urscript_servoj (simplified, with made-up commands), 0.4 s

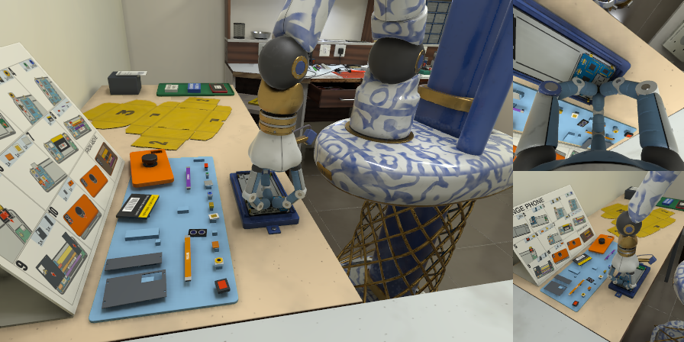R joints -26 26 -6 127 4 27 -64, 400 126 30, 1 -1 -100, 16 99 0, 6, tips 0 -11 132, 10 6 132, -9 5 132. Torso joints 504. Base. Camera 616 563 360, -35 -81 -47, -93 37 5
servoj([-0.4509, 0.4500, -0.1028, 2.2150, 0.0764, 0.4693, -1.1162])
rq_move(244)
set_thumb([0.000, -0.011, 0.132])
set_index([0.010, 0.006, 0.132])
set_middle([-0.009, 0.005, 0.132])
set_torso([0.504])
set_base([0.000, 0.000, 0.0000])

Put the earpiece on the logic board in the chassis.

servoj([-0.4403, 0.4744, -0.0944, 2.2154, 0.0904, 0.4484, -1.1156])
rq_move(255)
set_thumb([0.000, -0.009, 0.131])
set_index([0.008, 0.004, 0.132])
set_middle([-0.008, 0.004, 0.132])
